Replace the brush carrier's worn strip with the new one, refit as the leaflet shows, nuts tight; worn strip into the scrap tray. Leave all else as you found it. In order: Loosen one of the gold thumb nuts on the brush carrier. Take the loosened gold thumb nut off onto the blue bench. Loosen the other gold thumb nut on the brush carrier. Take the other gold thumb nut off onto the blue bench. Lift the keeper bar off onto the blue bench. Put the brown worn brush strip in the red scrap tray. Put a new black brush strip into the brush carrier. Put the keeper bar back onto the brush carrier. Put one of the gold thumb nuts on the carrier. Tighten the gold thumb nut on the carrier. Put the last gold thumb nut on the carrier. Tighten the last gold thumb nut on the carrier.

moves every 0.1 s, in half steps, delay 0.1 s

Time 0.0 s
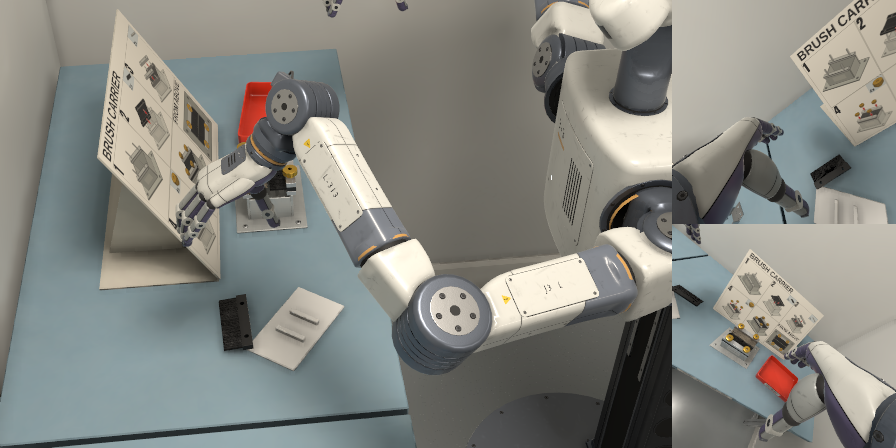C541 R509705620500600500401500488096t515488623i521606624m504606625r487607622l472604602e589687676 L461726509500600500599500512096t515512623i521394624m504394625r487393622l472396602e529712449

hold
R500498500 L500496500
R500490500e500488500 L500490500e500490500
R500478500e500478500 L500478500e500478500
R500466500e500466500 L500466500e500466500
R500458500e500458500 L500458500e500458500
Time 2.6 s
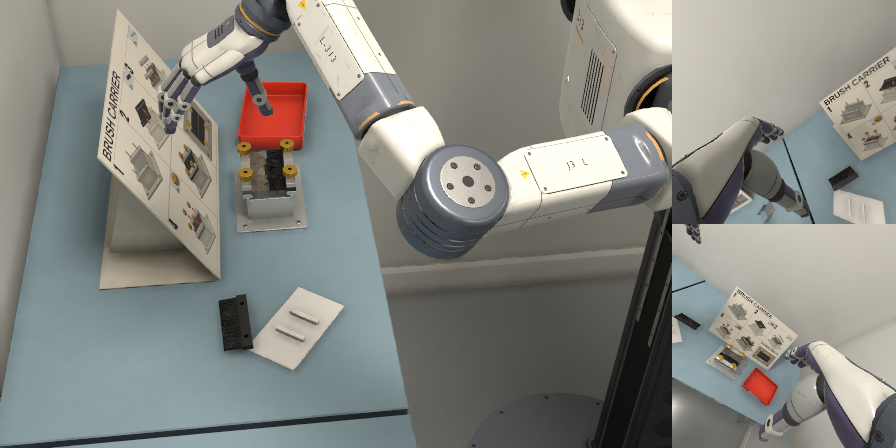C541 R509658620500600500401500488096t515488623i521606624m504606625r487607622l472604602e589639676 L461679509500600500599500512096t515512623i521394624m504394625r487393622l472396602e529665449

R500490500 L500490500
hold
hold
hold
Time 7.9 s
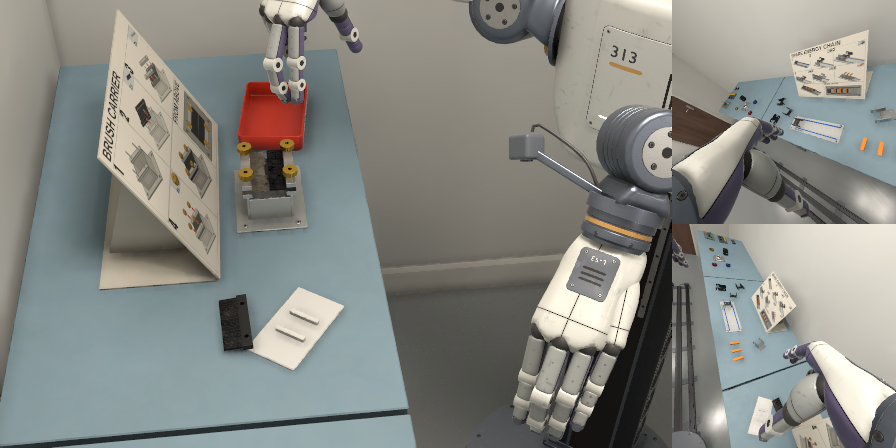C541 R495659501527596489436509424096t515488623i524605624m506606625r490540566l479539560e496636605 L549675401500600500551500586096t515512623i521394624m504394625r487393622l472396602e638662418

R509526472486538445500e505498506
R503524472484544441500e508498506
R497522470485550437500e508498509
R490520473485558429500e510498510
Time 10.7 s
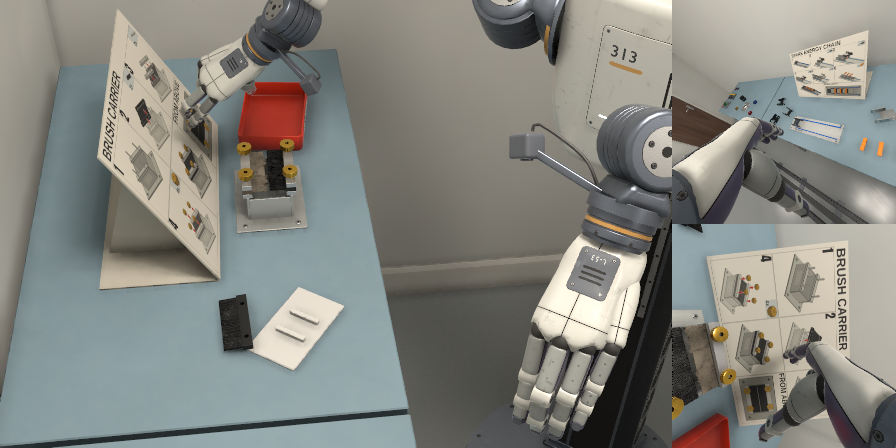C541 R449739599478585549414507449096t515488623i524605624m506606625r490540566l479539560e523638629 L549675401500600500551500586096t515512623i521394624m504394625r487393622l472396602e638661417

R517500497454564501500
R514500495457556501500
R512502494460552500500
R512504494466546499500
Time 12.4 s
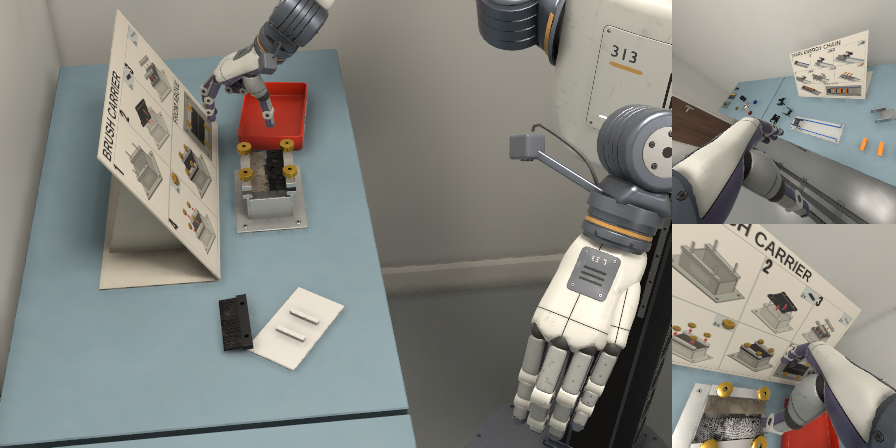C541 R456743595500600500403500525082t515497624i524592626m506597625r490540566l479539560e533652638 L549675401500600500551500586096t515512623i521394624m504394625r487393622l472396602e638661418

R502538501t500513500i500488500m500488500
R502536501t500513500i500488500m500488500
R500532500t500512500i500488500m500488500
R500528500t500511500i500495500m500488500
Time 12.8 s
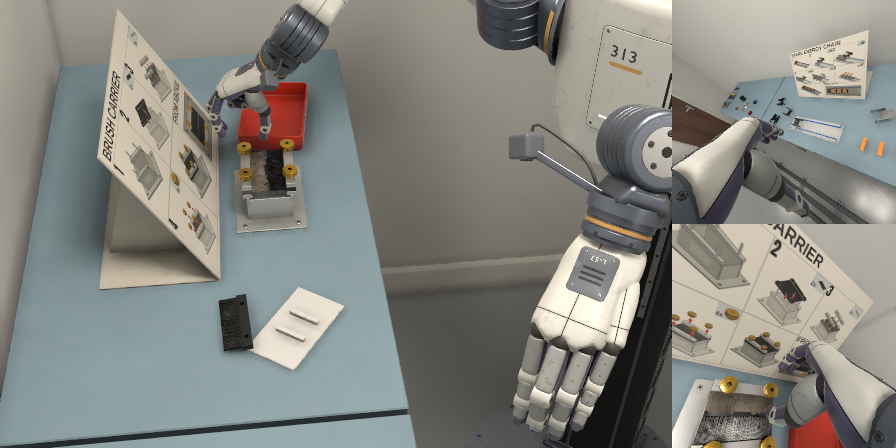C541 R456751595500600500403500525053t515512624i524579625m506583625r490540566l479539560e530656638 L549675401500600500551500586096t515512623i521394624m504394625r487393622l472396602e638661418

R501526498t500508500i500495500m500495500
R501522498t500502500m501495500
R500518500t500498500i500499500m501499500
R502514501t500503499i500497499m500496499r500500499l500500499
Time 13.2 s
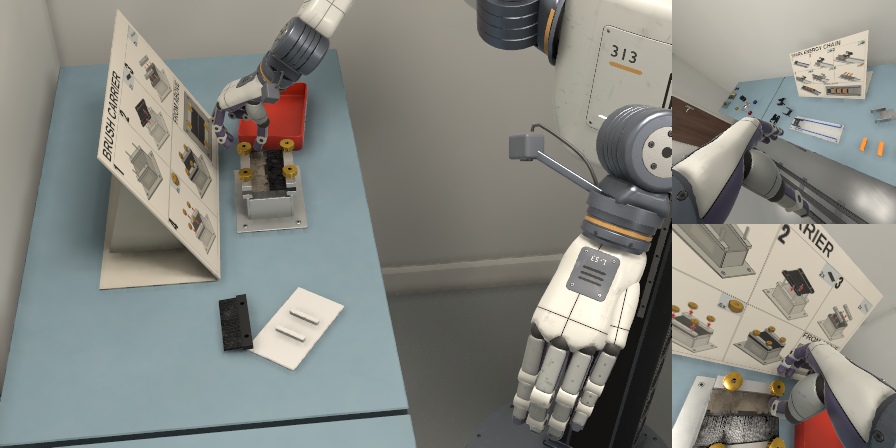C541 R456756595500600500403500525038t515520624i524573625m506574625r490540566l479539560e528659637 L549675401500600500551500586096t515512623i521394624m504394625r487393622l472396602e638661418

R500508500t500504500i500495500m500495500l501500500
Rt500512500i500488500m500488500
Rt500510500
Rt500502500i500499500m500499500
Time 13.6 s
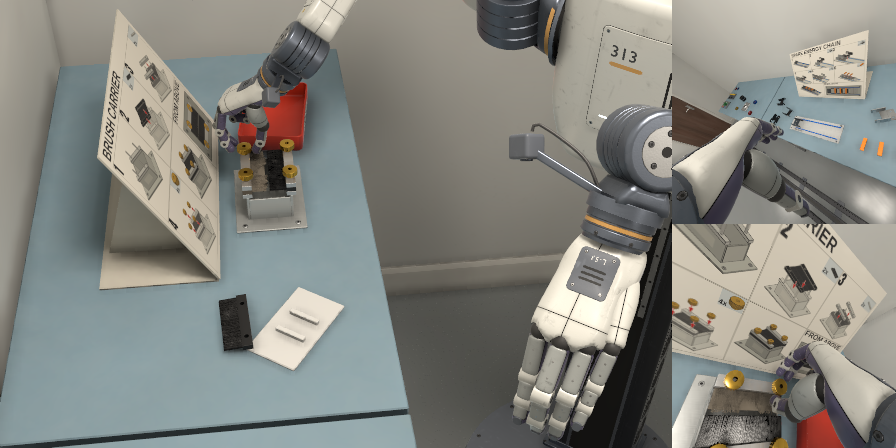C541 R456757595500600500403500525028t515524624i524567625m506568625r490540566l479539559e527660637 L549675401500600500551500586096t515512623i521394624m504394625r487393622l472396602e638661418

Rt501507498i499498499m500497498r500500499l500500499
Rt501512496i499496498m499495497r500500497l500500497
Rt501514496i499494498m499493497
Ri499494499r500500497l501500497
R499500502500498500500i499495499m500494498r500500497l501501498
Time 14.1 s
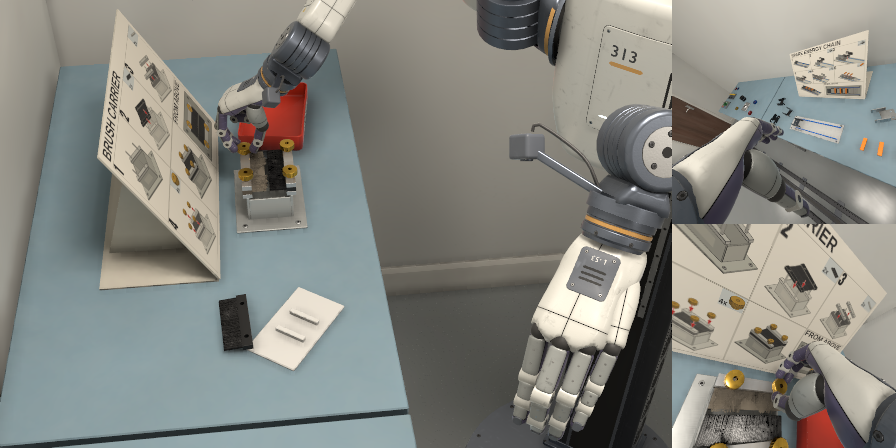C541 R456757595500600500403500525018t515530624i523563625m506563625r490540564l479539558e527660637 L549675401500600500551500586096t515512623i521394624m504394625r487393622l472396602e638661417

R499500502500486500500l501501498
R499500502500466500500r500500497l500500498
R500500500498434499500l500500498
R500500500500404500500r500501497l500500498
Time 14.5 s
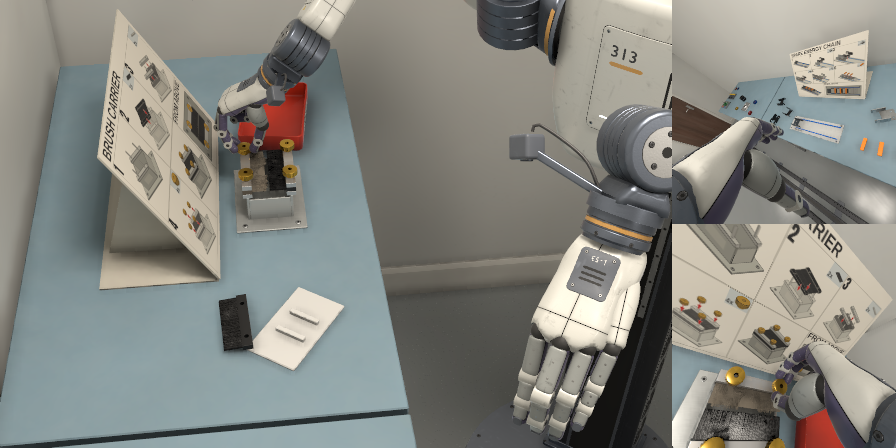C541 R456757595500600500402500518018t516530624i523562625m506562624r490540561l479540555e528658637 L549675401500600500551500586096t515512623i521394624m504394625r487393622l472396602e638661417

R499500502500388500500
R498500499500384500500t499512497l500501498
R498500499500386500500
R498500499500386500500m500496499r499501499
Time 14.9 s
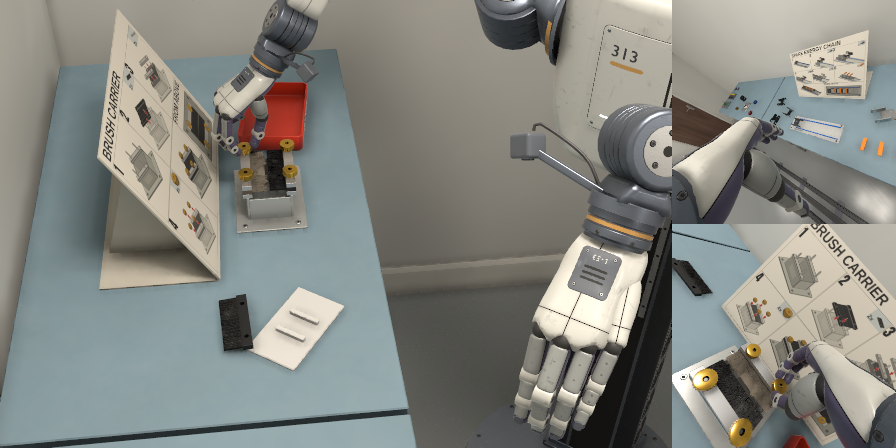C541 R456757595500600501418500443017t517530624i523562625m506562624r490541558l479540552e520644630 L549675401500600500551500586096t515512623i521394624m504394625r487393622l472396602e638661418

R500500500498386499500e437514461
R500500500498384499500
R500500500501384498500t498513496r500501499l500501499
R498500499501386498500
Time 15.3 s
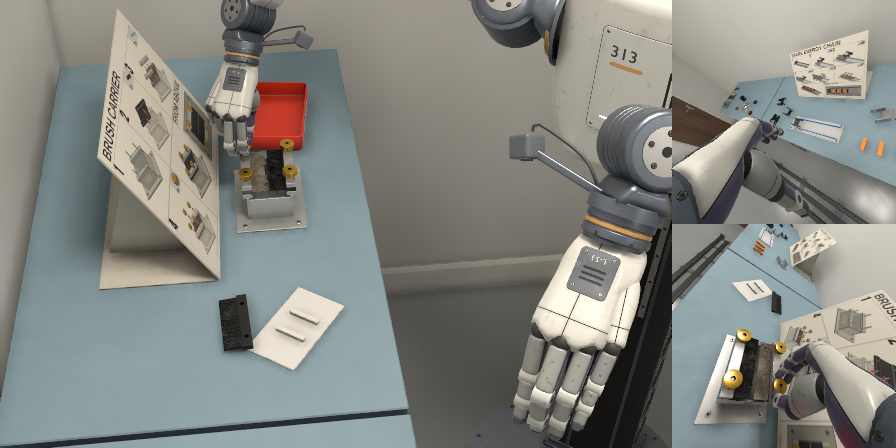C541 R456757595499600500486500401017t516530624i523562625m506562625r490541557l479541551e506645622 L549675401500600500551500586096t515512623i521394624m504394625r487393622l472396602e638662418

R500500497501388498500
R500500497500386500500
R500500497500384500500e464538471
R500500497501386498500
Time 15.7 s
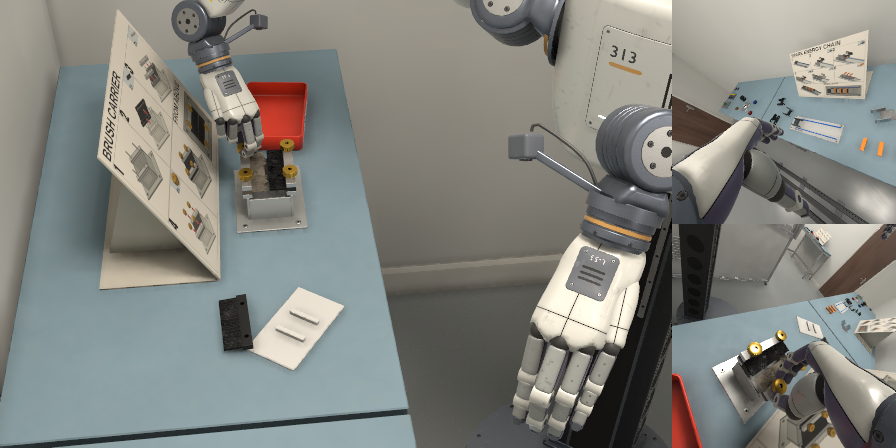C541 R456757595499600500553501415017t516530624i523562625m506562625r490542556l478542551e496653614 L549675401500600500551500586096t515512623i521394624m504394625r487393622l472396602e638661418

R500500497501386498500t498512496m500495498r500501499
R501500498501386498500
R501500498500386500500
R501500498500386500500
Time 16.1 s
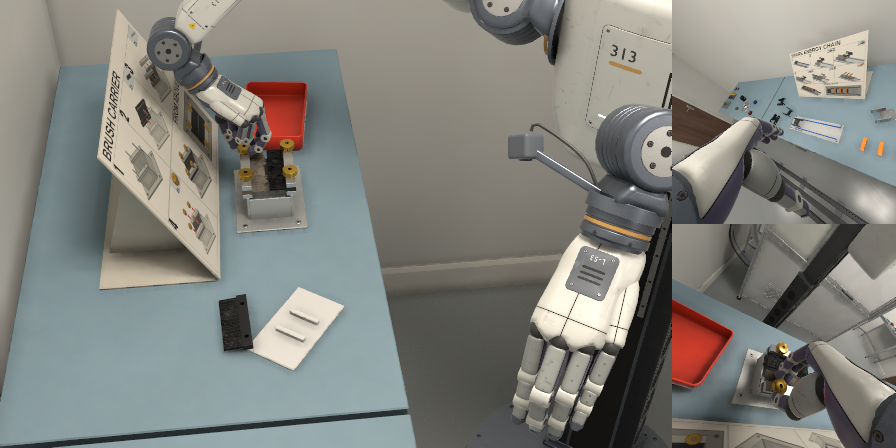C541 R456757595500600500600500492018t515530624i523562625m506562625r490543556l478542550e491658609 L549675401500600500551500586096t515512623i521394624m504394625r487393622l472396602e638661417

R501500498502386501500e502496501
R501500498502386501500
R501500498500386500500
R501500498500386500500
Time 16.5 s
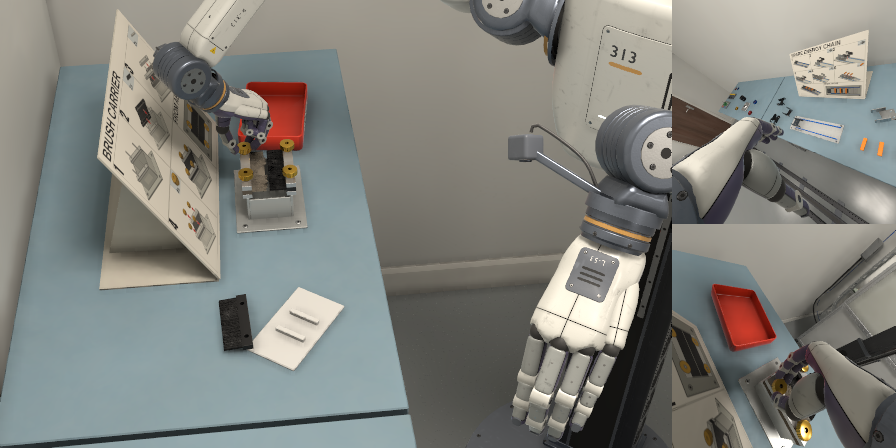C541 R456757595500600500574500567017t515530624i523562625m506562625r490543555l478542550e491657609 L549676401500600500551500586096t515512623i521394624m504394625r487393622l472396602e638661418

R501500498500386500500e519466514
R501498498500390500500t499509498i500497499m500497499
R501498498499416502500t500503500i500499500m500499500
R503500500499446502500t500499500i500501500m500501500
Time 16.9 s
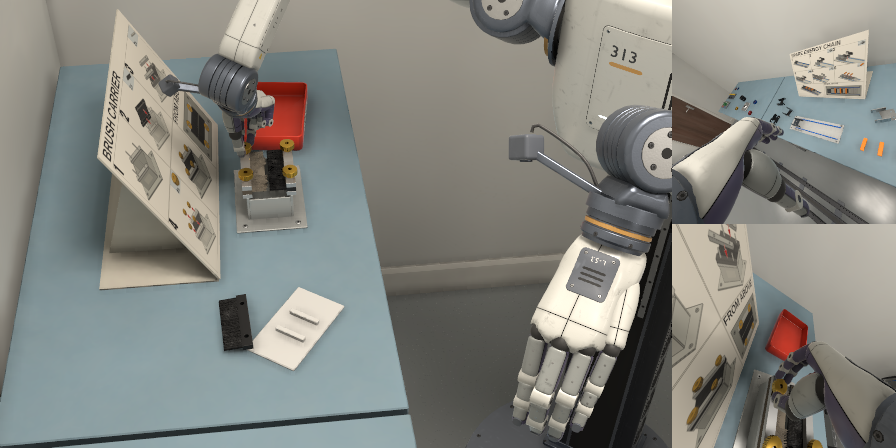C541 R456757595501600500504500600018t515530624i523562625m506562625r490543555l478542550e494650611 L549675401500600500551500586096t515512623i521394624m504394625r487393622l472396602e638661418

R503500500500488500500t500497500i500503500m500503500
R501500498500524500500t499496500i500505500m500505500
R500502497500566500500
R498502499500596500500i500504500m500504500r500499502l500499501
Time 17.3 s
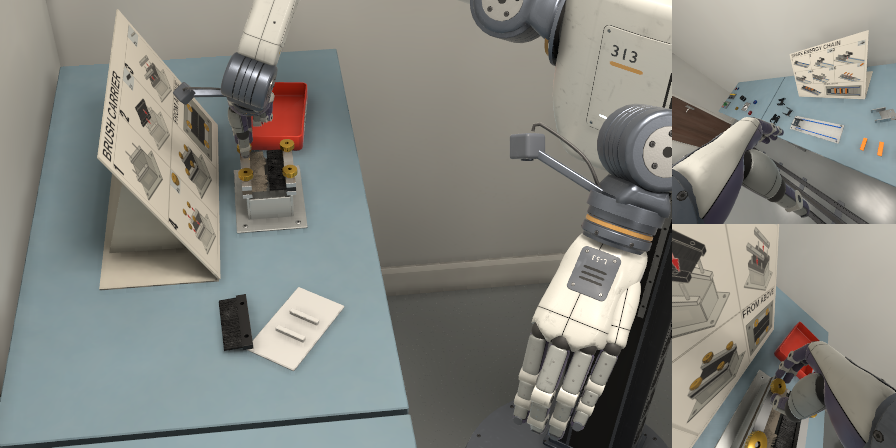C541 R457757595500600500489500599024t515526624i524565625m506565625r490543555l478542550e495648611 L549675401500600500551500586096t515512623i521394624m504394625r487393622l472396602e638661418

R498502499500612500500t500499500r500499504l501497503
R498500499500614500500i500502500m500502500r500498507l500499504e486536492
R501500498500612500500l500499504
R501500498500612500500r500499503l500500506
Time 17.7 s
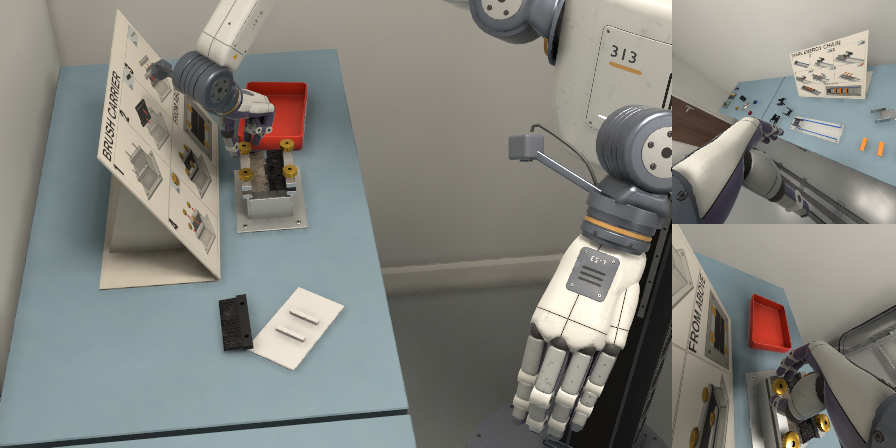C541 R456757595500600500560500580029t515524624i524569625m506569625r490541559l478540553e491656609 L549675401500600500551500586096t515512623i521394624m504394625r487393622l472396602e638661418

R500500500498612499500r500500502
R500500500497612500500r500500502
R500500500499612502500r500500502
R500500503500614500500r500500502e513494517
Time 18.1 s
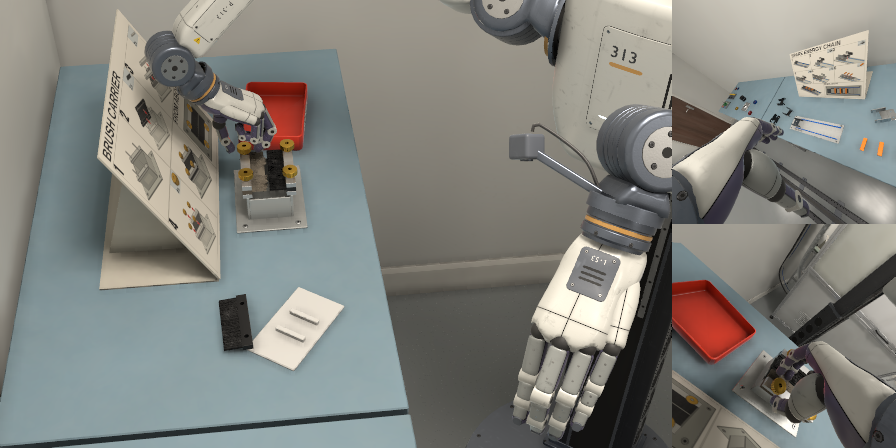C541 R456757595500600500598500522030t515524624i524569625m506570625r490541563l478539558e490658608 L549675401500600500551500586096t515512623i521394624m504394625r487393622l472396602e638661418

R500500503500612500500r500500502
R500500500499612502500
R502500501499612502500l501499501
R502500501499614502500
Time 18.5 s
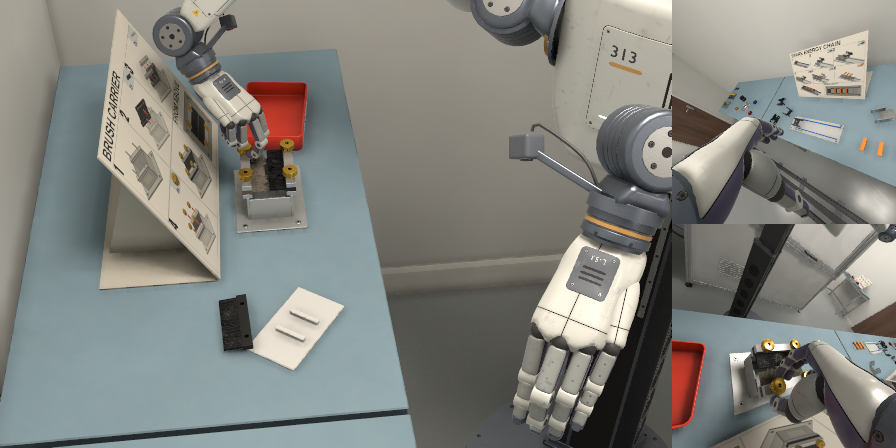C541 R456757595500600501583500444030t515524624i524569625m506570625r490540566l478540559e494655612 L549675401500600500551500586096t515512623i521394624m504394625r487393622l472396602e638661418

R502500501499614502500e550462540
R503500502499614502500
R503498502499612502500
R503500502500614500500
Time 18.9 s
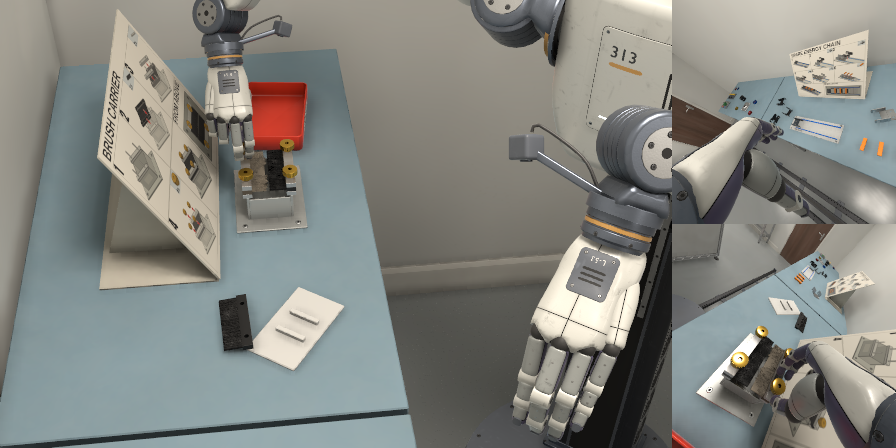C541 R456757594500600500505500400030t515524624i524569625m506570625r490540566l479539560e503648619 L549675401500600500551500586096t515512623i521394624m504394625r487393622l472396602e638662418

R503500500500614500500
R503500500502614501500
R504500501502614501500
R506500499502612501500t500505500i500496500m500495500e585554563
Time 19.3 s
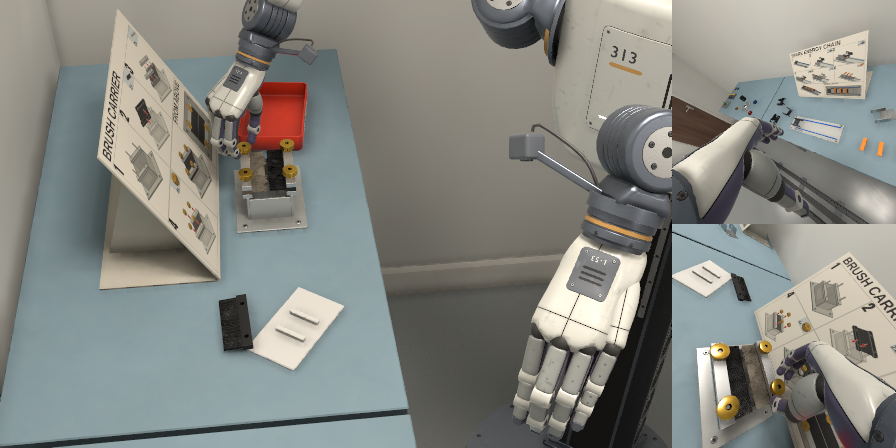C541 R455757595500600500430500428030t515524624i524569625m506570625r490540566l479539560e515642626 L549675401500600500551500586096t515512623i521394624m504394625r487393622l472396602e638662418

R507500500500610500500
R504500498500608500500i500496500m500495500
R502500497503584500500t500499500i500496500m500495500
R501500496503554500500i500496500m500495500
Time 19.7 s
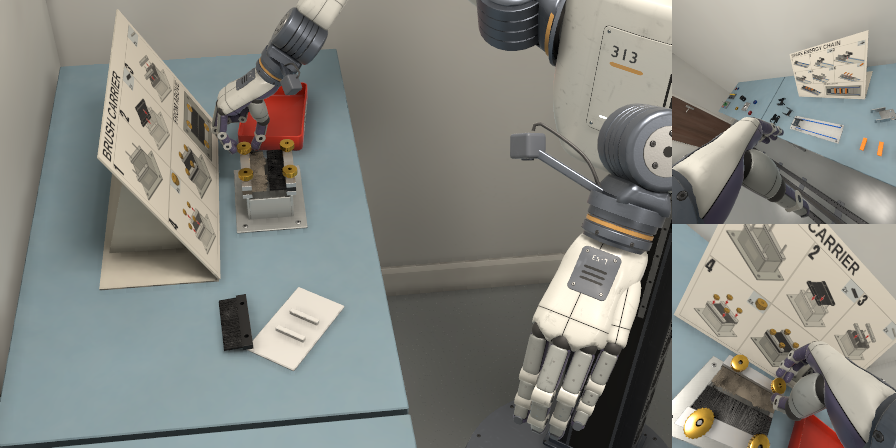C541 R456757595501600499400501501022t515528624i524565625m506565625r490540566l479539560e530657638 L549675401500600500551500586096t515512623i521394624m504394625r487393622l472396602e638662418

R500500497503524500500i500496500
Rt501506499i500499500m500499499r500500499l500500499
Rt501512498i499498499m500497498r500500497l500500498
Rt502516496i499496498m500495497l501500497
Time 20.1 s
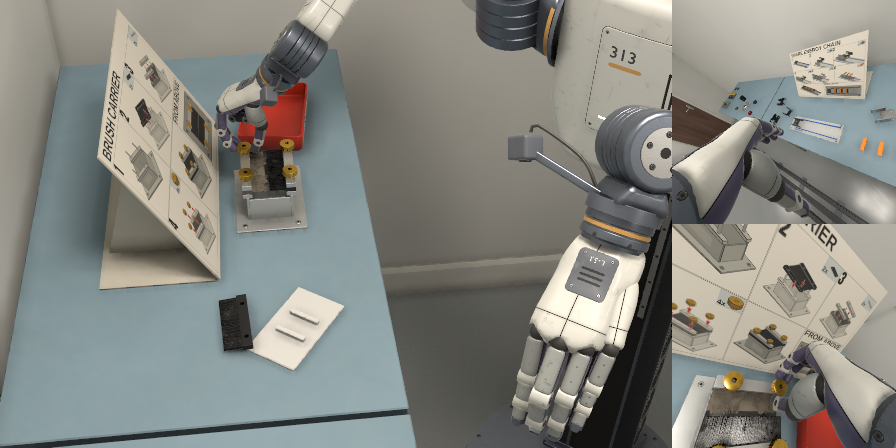C541 R456757595501600500403501525020t515527624i524562625m506562626r490540566l479539560e529662638 L548675401500600500551500586096t515512623i521394624m504394625r487393622l472396602e638662418

R500498500502496501500t501509498i499497498m500496498r500500497
R500500500502484501500t500508498i499494499m500494498r500500497l501501497
R500500500500466500500r500500497
R500498500500432500500i500495499r500500497l500500498
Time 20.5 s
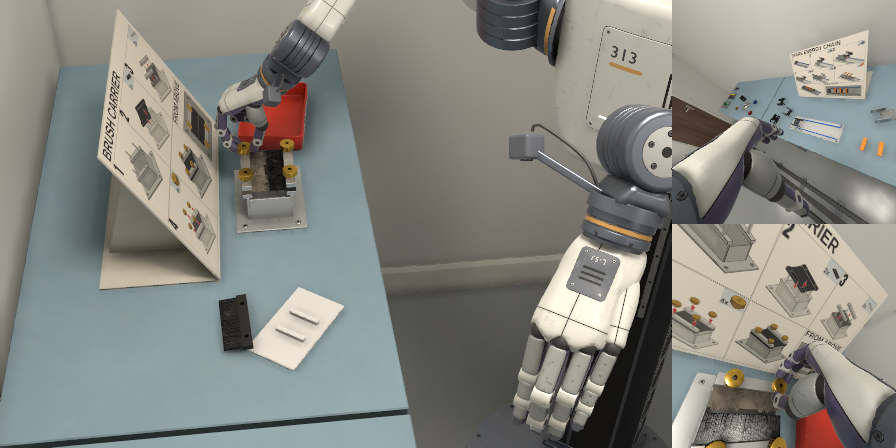C541 R456757595500600500402500521018t515530624i523563625m506563625r490540562l480539557e529662638 L549675401500600500551500586096t515512623i521394624m504394625r487393622l472396602e638662418

R501500498500404500500t500509498r500500497l500500498
R500500500499390502500
R498498499499388502500t500511497i499494498m500494498r500501497l500501498
R501498498500386500500t500513496m499493497l500501498e418454439
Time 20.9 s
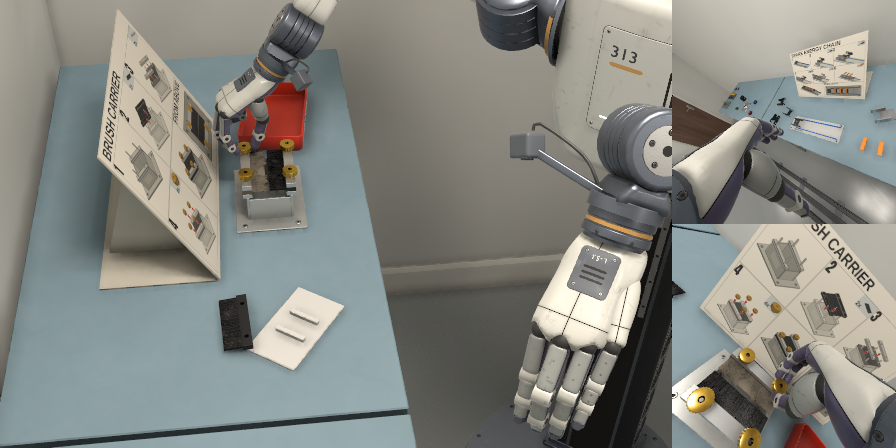C541 R456757595500600501408500461018t515529624i524562625m506562625r491540559l479539554e525648634 L549675401500600500551500586096t515512623i521394624m504394625r487393622l472396602e638662418

R501500498498384499500t500514496i499494498
R501500498498384499500r499501499l500501499
R501500498498386499500l500501499
R501500498501386498500r499501499
